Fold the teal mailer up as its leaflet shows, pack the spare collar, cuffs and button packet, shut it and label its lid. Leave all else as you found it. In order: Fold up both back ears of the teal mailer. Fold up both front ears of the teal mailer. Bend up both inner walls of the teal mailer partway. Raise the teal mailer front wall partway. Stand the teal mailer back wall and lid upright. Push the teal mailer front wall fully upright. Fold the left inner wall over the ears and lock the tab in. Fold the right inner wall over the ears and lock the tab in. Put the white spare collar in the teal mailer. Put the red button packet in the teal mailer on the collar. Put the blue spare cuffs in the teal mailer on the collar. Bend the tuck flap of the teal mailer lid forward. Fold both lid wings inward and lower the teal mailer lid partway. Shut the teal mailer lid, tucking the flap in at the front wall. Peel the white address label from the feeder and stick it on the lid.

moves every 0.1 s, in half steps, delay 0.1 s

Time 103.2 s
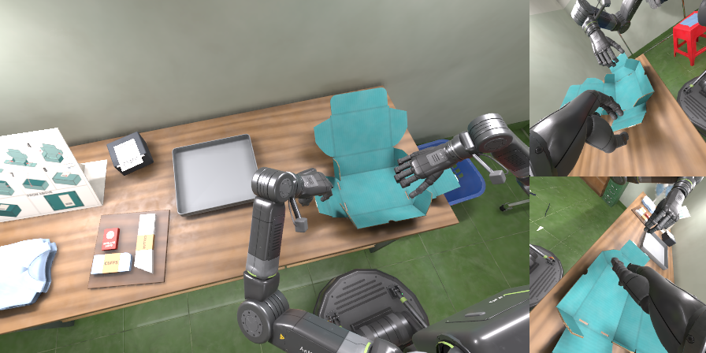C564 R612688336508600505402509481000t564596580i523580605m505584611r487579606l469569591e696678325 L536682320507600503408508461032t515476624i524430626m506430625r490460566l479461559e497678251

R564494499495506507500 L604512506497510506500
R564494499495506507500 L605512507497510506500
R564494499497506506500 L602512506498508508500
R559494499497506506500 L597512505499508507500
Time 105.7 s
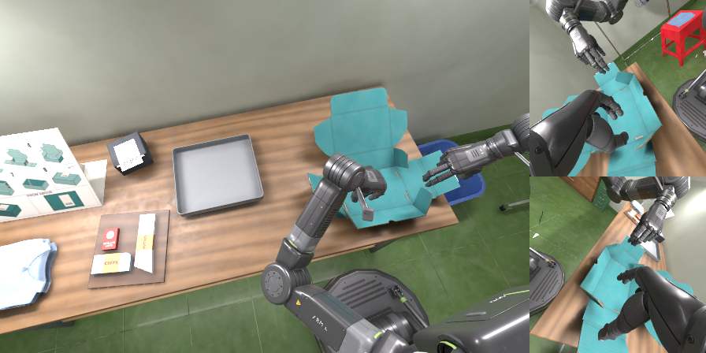C564 R631687336501600500401501487093t515493624i523601625m506603625r490540567l479539560e715676315 L567687322500600500404500470032t515476624i524430626m506430625r490460566l479461559e508681265

R493508492t500513500i500488500m501488500 L497508495500502500500
R493508492t500511500i500489500m501488500 L497510495
R494508494t500512500i500489500m500488500 L497508495
R494508494t500515500i500488500m500488500 L498508497
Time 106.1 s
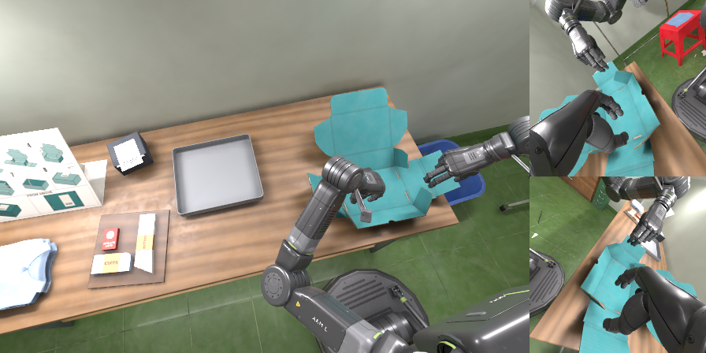C564 R629689335501600500401501487062t515509624i523586626m507587625r490540566l479539559e715677314 L567689322500600500404500471032t515476624i524430626m506430625r490460566l479461559e508682263

R493508492t500513500i500489500m500488500 L500508496
R493508492t500510500i500488500m500488500 L500508496
R493508492500502500500t500501500i500498500m500498500 L497508495
R494508494t501516496i499491498m500492498r500500498l500500499 L497508495500502500500
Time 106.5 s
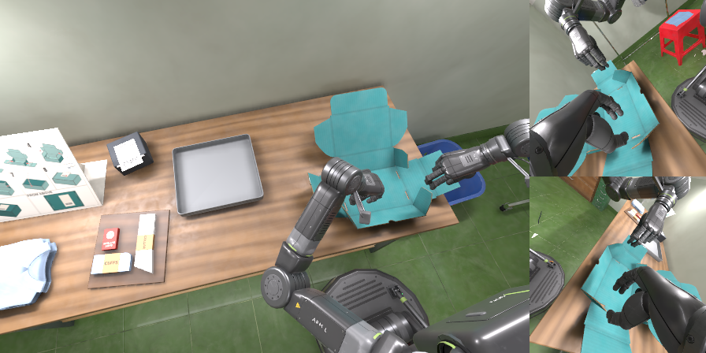C564 R628691334501600500401501488036t515522625i523572626m506574625r490540566l479539559e714678314 L566691322500600500404500471032t515476624i524430626m506430625r490460566l479461559e508683262

R496508493t500501500i500497500m500496500r501500500l501500500 L497508495
R495508491t501510498i500493499m500494499r500500499 L498508497
R493508492t502521493i499487497m499488497r500500497l501501498 L498508497
R493508492t500496501i501501500m500500501r500500501l500500501 L498508497
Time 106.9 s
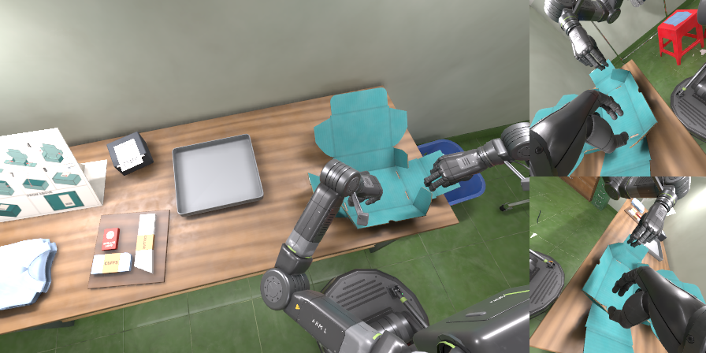C564 R627693333501600500401501488017t516534622i523565624m506567624r490540565l479539559e714679313 L566693321500600499404500472032t515476624i524430626m506430625r490460566l479461559e508684261

R494508494i501505501r500500501l500500501 L497508495
R494508494500502500500 L499508494
R494508494 L499508494500502500500
R493508492m500501500 L498508497
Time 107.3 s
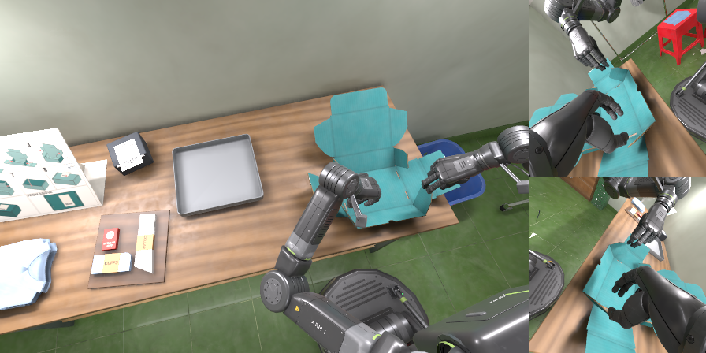C564 R626695332501600499401501489030t515525624i524569625m506570626r490540566l479539560e714680313 L566695321500600499404500472032t515476624i524430626m506430625r490460566l479461559e508685260

R493508492 L498508497
R493508492 L498510497
R494508494 L498508497
R494508494 L498508497
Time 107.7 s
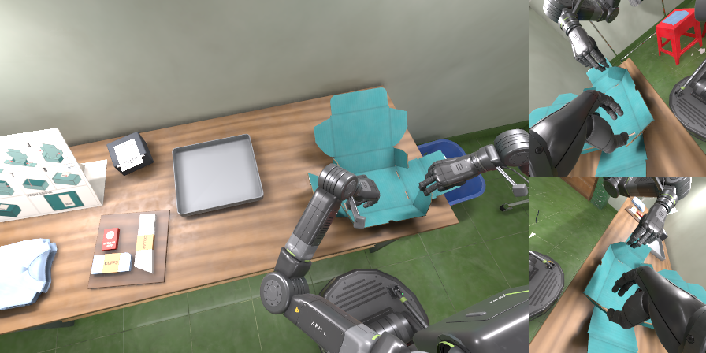C564 R625697332501600499401501489031t515524624i524570625m506570625r490540566l479539560e714681313 L566697320500600499404500473032t515476624i524430626m506430625r490460566l479461559e508686259

L500504496
R498500497
hold
hold
R501512497t500506500i500496500m500495500 L499512498t500496500i500506499m500505500
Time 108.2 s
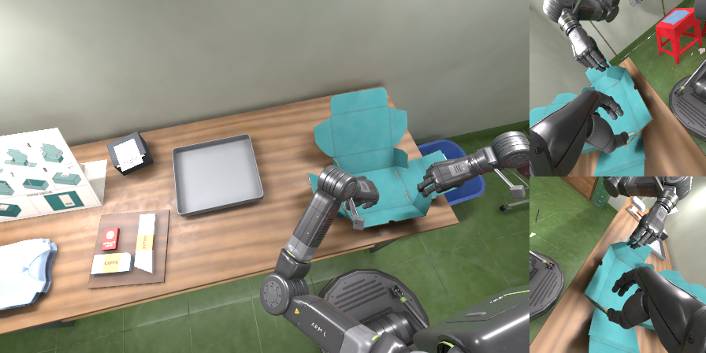C564 R625698331501600499401501489031t515524624i524570625m506570625r490540566l479539560e714681312 L566698320500600499404500473032t515476624i524430626m506430625r490460566l479461559e508686259

R501526497 L499526498m500510500
R501536497500502500500i500496500m500495500 L498536497t500496500i500506500m500504500
R498536497t500505500i500496500m500494500 L498536497t500496500i500504500m500505500
R498536497t500504500i500496500 L498538497i500504500
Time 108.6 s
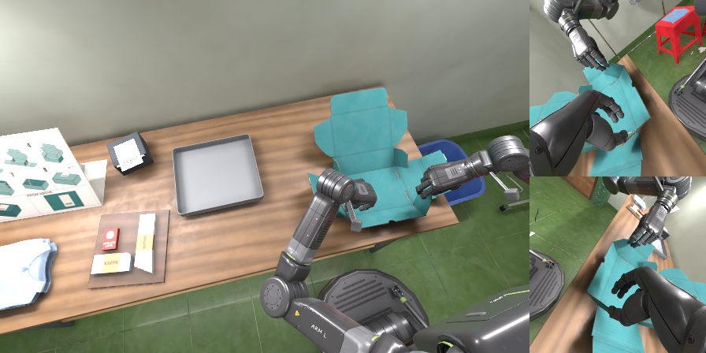C564 R625704331500600500400500490020t515530624i524565625m506564626r490540566l479539560e715683310 L565704320500600499404500473020t515472624i524437625m506436625r490460566l479461559e508689256

R498538497i500496500 L499536498t500496500i500503500
R499534498t500504499i499499500m500498499 L499524498t500499500i500499500m499500500
Rt502510498i499497499m500497498r500500497l500500498 Lt500496499i500501499m500502499r500499499
Rt504517496i499496499m500495498l501500497 Lt501492498i499504499m500505499r500500498l500500498
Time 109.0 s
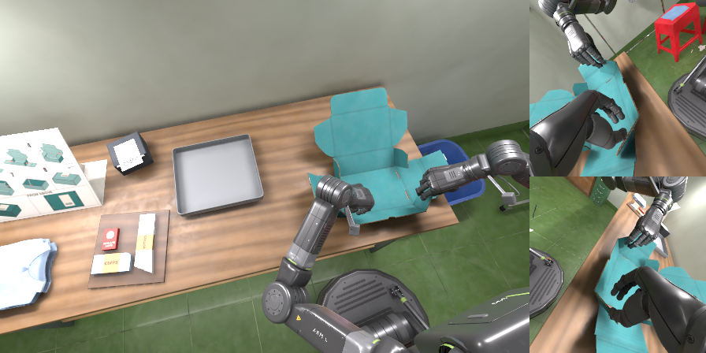C564 R626706331501600501400501491021t512525625i523562625m506560625r490540565l479539559e715684309 L566709319500600500404500473015t515468624i524438625m506439625r490460566l479461559e508691254

Rt504516497i500498499m500497499r500500497 Lt501493498r500500497
Rt504517496i500498499m500498499r500500497l501501497 Lt501492498i499505500m500504499r500500497l501500497
Rt505515497r500500497 Lt499504502i501498501m500500501r500500502l500500502
R493526495497498502500r500500497l500500498 Lt499502502i501502501m500503501
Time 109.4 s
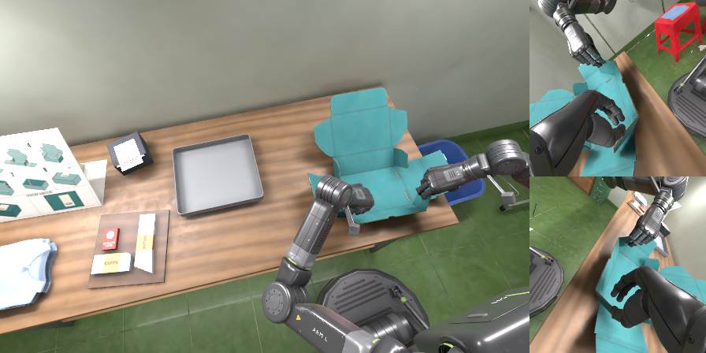C564 R625706332501600502400501491007t510535621i523558624m506556623r490540561l479540555e715684309 L566709319500600499404500473002t516461622i523443625m506444624r491460563l479461557e508691254

Rr500500497l500500498 Lt499502502i501503501
Rl500500498 Lt500497500m500504500
Rt500503500i500499500m500498500r500501497l500501498 Lt500496500i500506500m500504500
Rt499503500i500498500l500501498 Lt500496500
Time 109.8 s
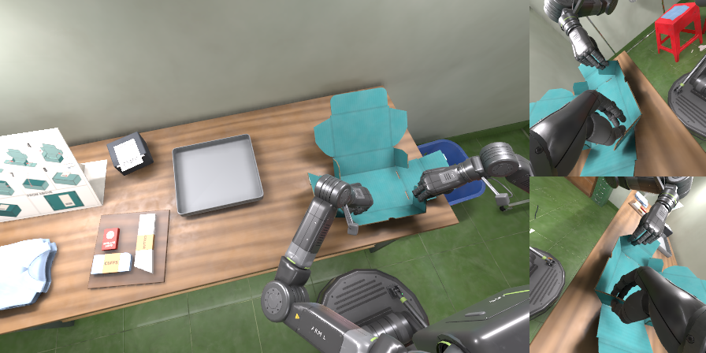C564 R624710331501600500401501490001t516541621i523558624m506557623r490540558l479540553e715685308 L565709320500600499404500473000t515461624i524446626m506447625r491460566l479461560e508691254

Rt498503499m499497499 Lt500497500
Rt498504499i500497500m499496499r500501499l500501499 Lt500496500m500501500
Rl500501499 Lt500496499i499503499m500503499r500500499l500500499
Rt499505499m500496499r499501499 Lt501491497i498505498m500505498r500500497l500500497
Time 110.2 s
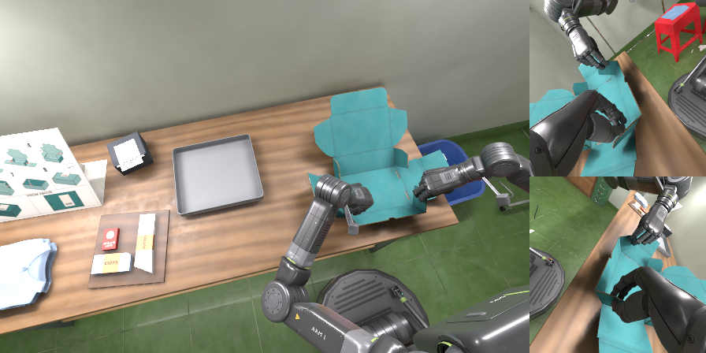C564 R625709331501600500401501490000t514541622i523557624m506556624r490542557l478541551e715685308 L565709320500600499404500473000t515459624i524449626m506449625r491460566l479461560e508691254

Rt499506498m500496499r499501499 Lt501492497l501500497
R499498498m500495499 Lt500497499i499502499m500502499r500500497
Rt499507497i499497499r500501499 Li500502499r500500497l501499497
Rm500495498 Lm499502499
Rt498507497r500501500 Lr499499498l500499498
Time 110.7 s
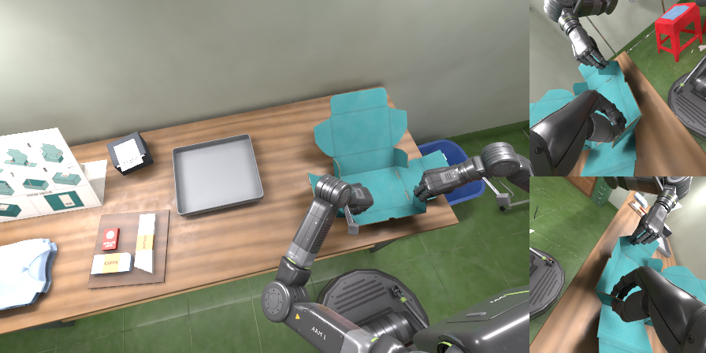C564 R625709331501600500401501490000t514541622i523556624m506556625r490543556l478542551e715685308 L565709320500600499404500473000t515459624i524450625m507450625r491460562l479460556e508691254

hold
hold
R497500499 Lr500499500
hold
hold
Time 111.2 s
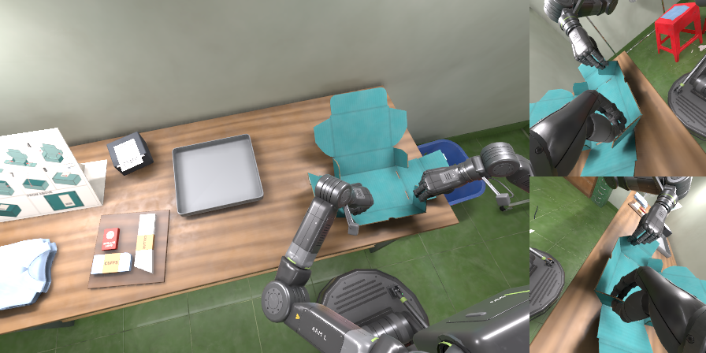C564 R624709331501600500401501490000t514541622i523556624m506555624r490543556l478542551e715685308 L565709320500600499404500473000t515459624i524450625m506450625r490459561l479460554e508691254

hold
L502484499t500499499i499500500m500500499l500500501
Rt497508497i500499500 L502470499t500506500i501492501m500492500r500500502l500500502
L503460501t500515500i501485501m500484500r500499503
L500462500t500504501i500496500m500496501r500499503
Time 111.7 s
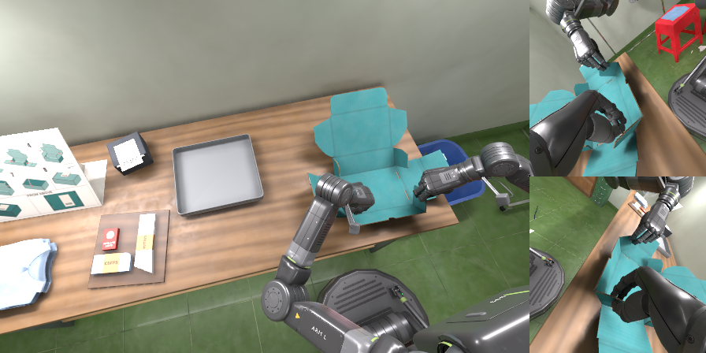C564 R624709331501600500401501490000t513541622i523556624m506555624r490543556l478542551e715685308 L566706320500600500404500473000t515461624i524446626m506446625r490459562l479460556e508689256

L495466498t500504500i499496499m500496500r500500502l500500502
L487472501t500505500i499494499m500495500r500500502
L476484502t500512500i500487500m500487500r500501501l500500502
L470496503r500501501
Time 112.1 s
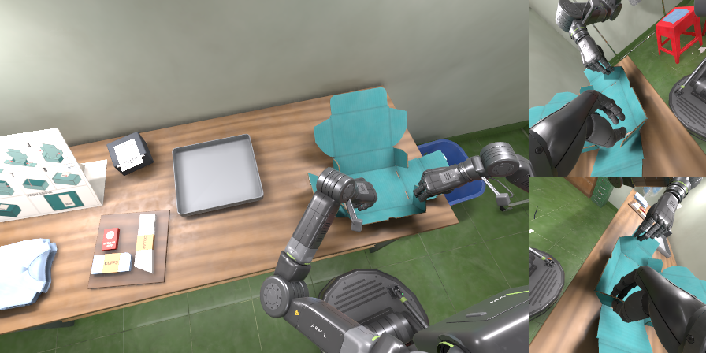C564 R624709331501600500401501490000t513542622i523556625m506555624r490543556l478542551e715685308 L564700320500600499404500473017t515470624i524437625m506437625r490458565l478460558e507687257

L476514502l500501501
L491530500t500493500i500505500m500504500r500501501
L503540501l501501501
L508540502i500506500m500506500
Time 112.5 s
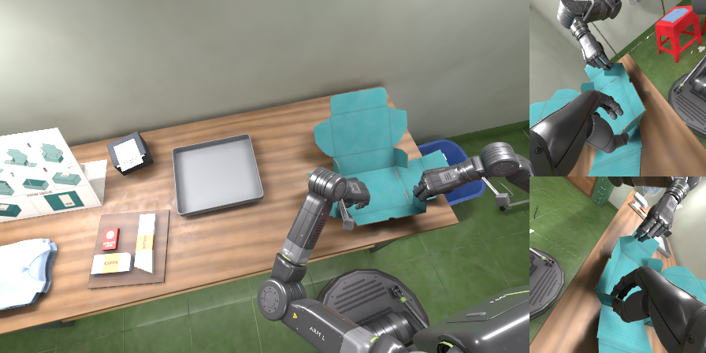C564 R624709331501600500401501490000t513542622i523556625m506555624r490543556l478542551e715685308 L561704321500600499404500473028t515475625i524432626m506431626r490460566l478461559e506688255

L516530505t500496500i500505500m500506500
L522520506t500497499i500503499m500502499
L519510505t501492498i499505499m500504499r500500498l500500498
L511502503t500496500i500505500m500505500r499500500l499500500
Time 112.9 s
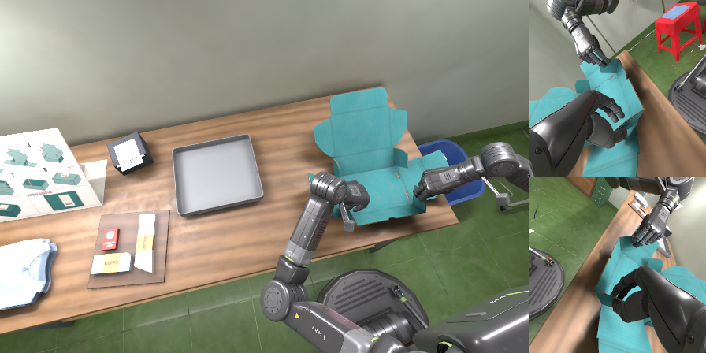C564 R624709331501600500401501490000t513542622i523556625m506555624r490543556l478542551e715685308 L564710322500600499404500473016t515468624i524438625m506437625r490460566l479461560e509690256

Lm500504500l500500501
Lt499499501i500504500m500504500r500500501l500500501
Lt500496500i500506500m500505500
Lt500495500
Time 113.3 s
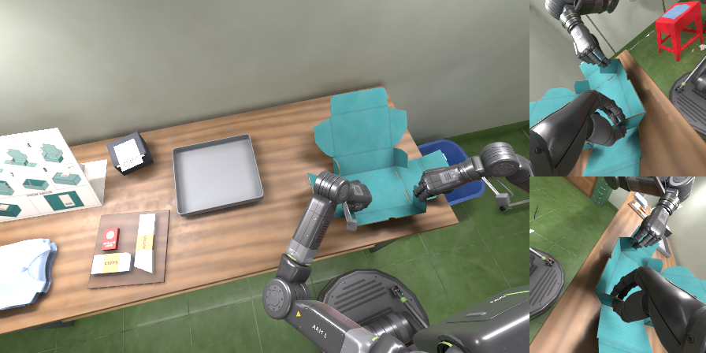C564 R624709331501600500401501490000t513542622i523556625m506555624r490543556l478542551e715685308 L565710322500600499404500473007t515464625i524443625m506442625r490460566l479461560e509690256

Lt500495500i500505500m500505500
Lt499500500i500502500m500505500
Lt500496498i499503499m500501499
Lt501490496i499505498m500502498r500499498l500500498
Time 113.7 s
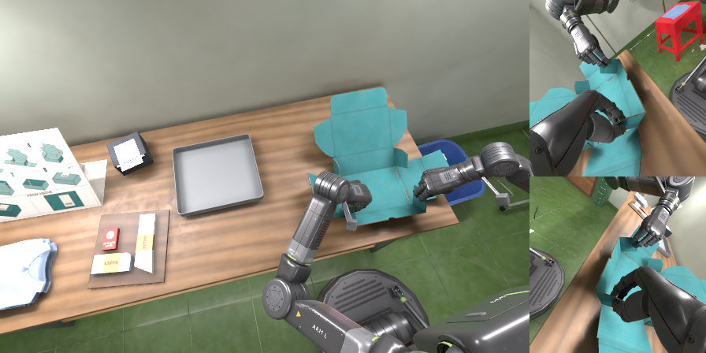C564 R624709331501600500401501490000t513542622i523556625m506555624r490543556l478542551e715685308 L565710322500600499404500473001t515463625i524447626m506447626r490460566l479461560e509690256

Lt502485494i498506497m500503497r500500497l501500497
Lt501487495
L500498500i498507497m500505498r500500497l501499497
Lr500500497
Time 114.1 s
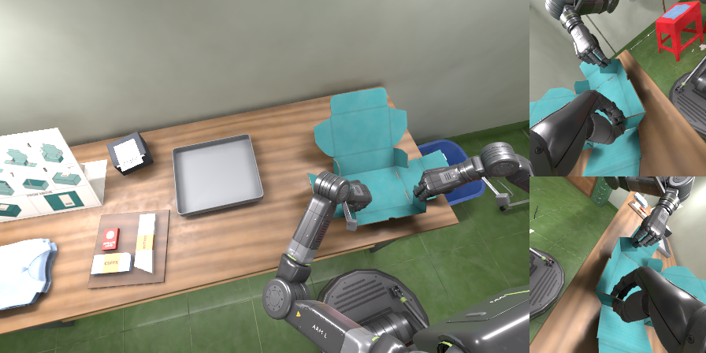C564 R624709331501600500401501490000t513542622i523556625m506555624r490543556l478542551e715685308 L565710322500600499404500473000t515460624i524447625m507446625r490460563l479461557e509690256

Lm499505498l501500498
L499498498t501488496r500500497l500500498
hold
R491498500500496500500 L491498492500496500500r500499497l500500498
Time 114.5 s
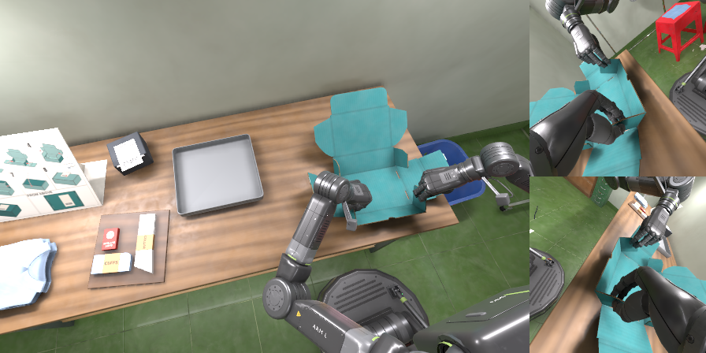C564 R624709331501600500401501490000t513542622i523556625m506555624r490543556l478542551e715685308 L565710323500600499404500473000t515460624i524447625m506446625r490460559l479460554e509690256

R472498504500490500500 L474498482500490500500
R456498507500484500500 L463498475500486500500t502488496r500499498l500499498
R448500506500482500500t499508497i501500500 L456500472500484500500
R448498506500482500500 L458500471500482500500
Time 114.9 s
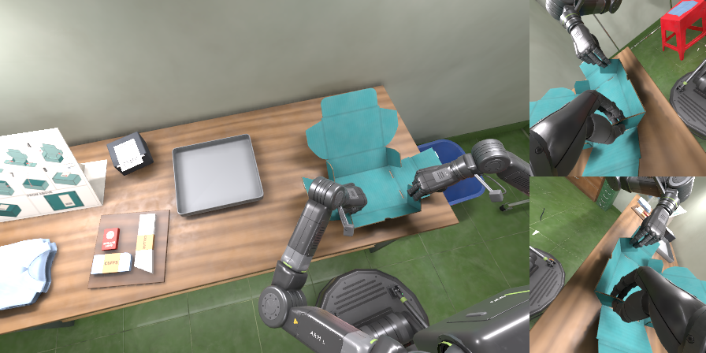C564 R619709332500600500402500482000t513542622i523556625m506556624r490543556l478542551e710687311 L560710319500600499406500466000t515460624i524447625m506446625r491459557l479460552e506690252

R451498507500482500500 L458498471500482500500r499499499l500499499
R460498506500486500500i499496498 L468498477500486500500
R479500503 L481498487500492500500
hold
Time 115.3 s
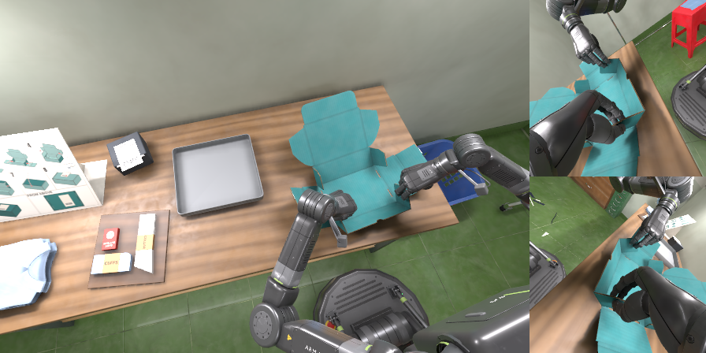C564 R609709333501600500404501471000t513542622i523555624m506556625r490543556l478542551e698689317 L552710314500600500410500456000t515460624i524446626m506447625r490458556l478459551e501690241

Ri499498500
hold
hold
L501498497
R490500503 L510500506
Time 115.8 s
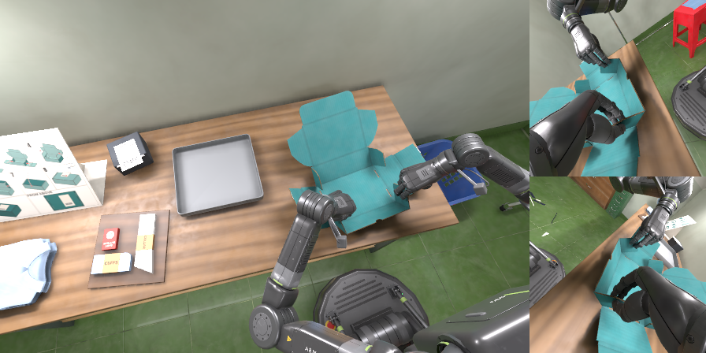C564 R610709334501600500404500471000t513542622i523555625m506556625r490543556l478542551e698689317 L552710315500600500410500456000t515460624i524446625m506447625r490458556l478459551e501690241

R472502511 L528500517500502500500
R460506511500502500500 L541504523
R461510499i501500500m500493497 L542508518
R479506496t501507498i500499499m500493497 L523504508
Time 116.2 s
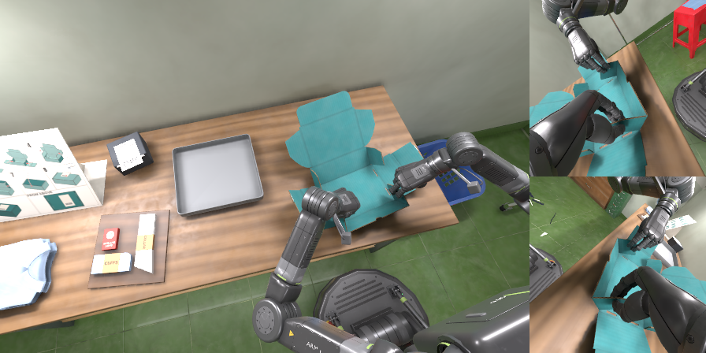C564 R604710335501600499404500472000t511542622i522554624m507558626r490543556l478542551e692690319 L558710318500600499410500457000t514460624i523449625m506444626r490458556l478459551e505691247

R505498504 L493496499i499503499m500509495r500499499
R525494511 L473492492
R531494510 L468492488
R527496503t501503499m499496499 L479494487t501494498i500502499m499504498
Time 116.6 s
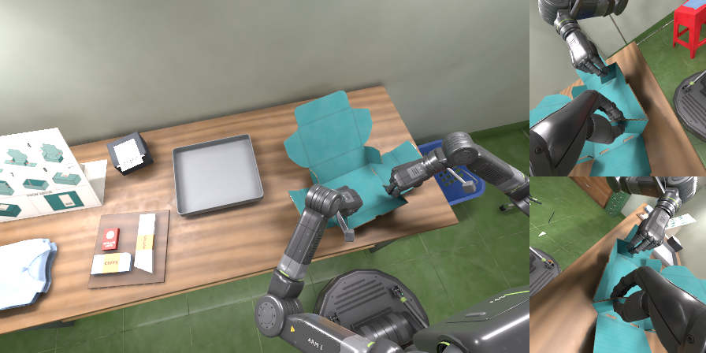C564 R604710336501600500404500472000t510542622i523553623m507558625r490543556l478542551e693689319 L557710318500600499410500457000t514460624i523448625m507444625r490457556l478458551e504691246

R518498499t499499500m500501501 L488496491t499500500i500501499m499498501r500501500
Rt499499500i500500499m500502501 L496498493t499501500i500501499m500497501
R505500497t499498500i500501500m501503500 Lt499502500i499500499m500496501
Rt499498500i500502500m501504500 L500498496t499502500i499500500m500496501
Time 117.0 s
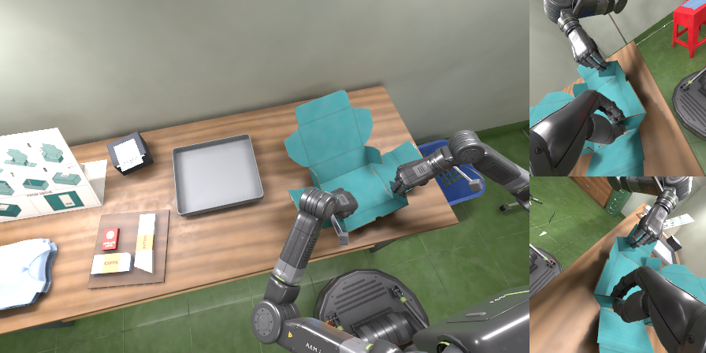C564 R608710337500600499404500472001t510540622i523555623m507558626r490543556l478542551e696689318 L554710316500600500410500457002t514462624i524446625m506443626r490458556l478458551e502690243

Rt499497500i500503501m500504500 Lt499502500i500498500m500496501
R501496497t502492501i500508501m500507500r500498503l500499503 Lt500509500i500490500m500492500r500501504l501502502
Rt503491501i501508501m499505499r500497504 Lt501509500i500489500m500493499r500501503l501502505
Rt504492501r500498507l501498506 Li500491500r500501507l500501504
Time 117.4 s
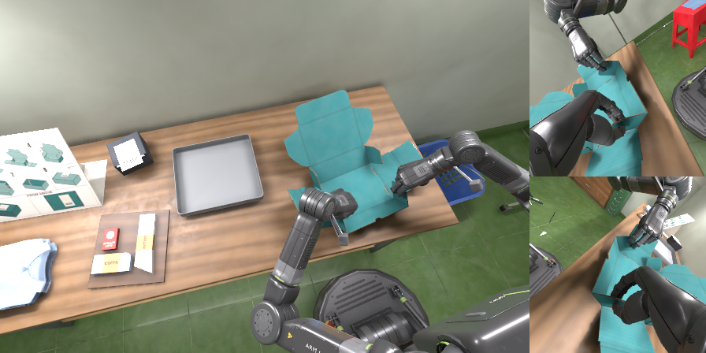C564 R608710336501600499404500472012t511535623i523560624m508564626r490542557l478541552e696689318 L554710316500600499410500457013t514467624i523441625m506437626r490459558l479460552e502690243

Rt503495501i501503501m499501500l500499504 Lm500499499l500501503
Ri500502501r500500504l500500503 Lr500500503
Rr500500502l500500502 Lr500500502l500500502
R502498499t501500500r500500502 L502496499r500500502l501500502
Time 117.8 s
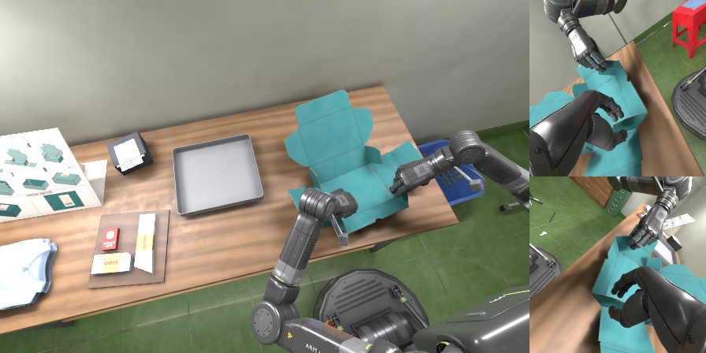C564 R608710336501600500404500472023t514528624i524565625m507566625r490540564l478540557e696689318 L554710316500600499410500457023t515472624i523435625m506434625r490460563l478461556e502690243

Rt501500500r500500502
Rl501500501 Lr500500502l501500502
R501498497 L501498497l500500502
hold
R501496497t500497500i500503500m500502500l500499501 L501494497t500503500i500496500m500497500
R501488497t500496500i500504500m500504500 L501476497t500504500m500496500
